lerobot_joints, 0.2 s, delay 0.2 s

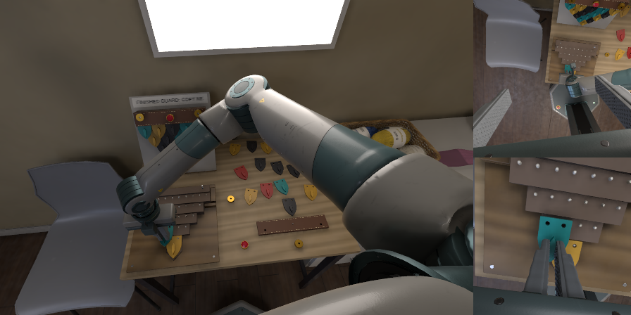R joints 79 0 -117 95 -105 65 -64, 462 91 54, 0 0 -100, -25 -97 0, 9. L joints 143 20 -124 71 -42 98 -141, 611 171 690, 0 0 -100, 0 -100 0, 128. Torso joints 829. Base. Head -21 50. Camera 128 -27 769, 59 -24 -77, -37 -93 0
{"right_j1.pos": 78.8, "right_j2.pos": -0.1, "right_j3.pos": -117.2, "right_j4.pos": 95.4, "right_j5.pos": -105.4, "right_j6.pos": 64.9, "right_j7.pos": -63.6, "right_grip.pos": 7, "left_j1.pos": 142.7, "left_j2.pos": 20.0, "left_j3.pos": -123.9, "left_j4.pos": 70.8, "left_j5.pos": -41.5, "left_j6.pos": 97.9, "left_j7.pos": -140.9, "left_grip.pos": 100, "t1.pos": 828.7, "forward.pos": 0.0, "left.pos": 0.0, "turn_left.pos": 0.0, "pan.pos": -21.5, "tilt.pos": 50.0}

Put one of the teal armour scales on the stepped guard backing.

{"right_j1.pos": 78.6, "right_j2.pos": 0.0, "right_j3.pos": -117.4, "right_j4.pos": 95.3, "right_j5.pos": -105.7, "right_j6.pos": 64.7, "right_j7.pos": -63.7, "right_grip.pos": 0, "left_j1.pos": 142.7, "left_j2.pos": 20.0, "left_j3.pos": -123.9, "left_j4.pos": 70.8, "left_j5.pos": -41.5, "left_j6.pos": 97.9, "left_j7.pos": -140.9, "left_grip.pos": 100, "t1.pos": 828.7, "forward.pos": 0.1, "left.pos": 0.0, "turn_left.pos": 0.0, "pan.pos": -21.5, "tilt.pos": 50.0}
